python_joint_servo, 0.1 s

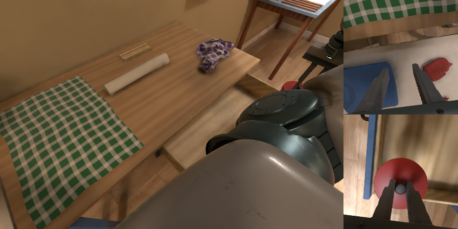R joints 40 136 -88 110 -63 48 -126, 87 -736 910, 0 0 -100, 100 1 0, 22. L joints 111 52 -109 101 -78 86 -44, 598 337 982, 0 0 -100, -100 0 0, 50. Torso joints 652. Base. Head -43 54. Camera 105 -51 1367, 42 -40 -81, -68 -73 0
right.servo_j([0.698, 2.365, -1.535, 1.923, -1.092, 0.834, -2.204])
right.gripper.move(0.022)
left.servo_j([1.935, 0.913, -1.897, 1.763, -1.357, 1.495, -0.767])
left.gripper.move(0.050)
torso.move(0.652)
base.move(0.000, 0.000, 0.000)
head.move(-0.750, 0.950)

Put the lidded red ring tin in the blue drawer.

right.servo_j([0.705, 2.335, -1.590, 1.918, -1.123, 0.786, -2.197])
right.gripper.move(0.012)
